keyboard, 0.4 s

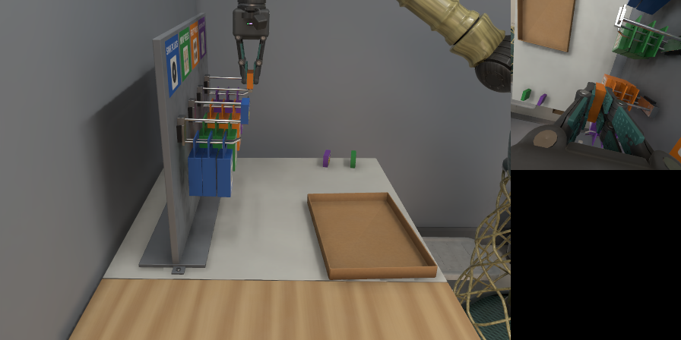R -13 217 1103, -3 100 -1, -100 -3 3, 13. Camera 522, 0 38 92, 100 1 0

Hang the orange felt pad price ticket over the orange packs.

> a1 f4 s1 i2 x6
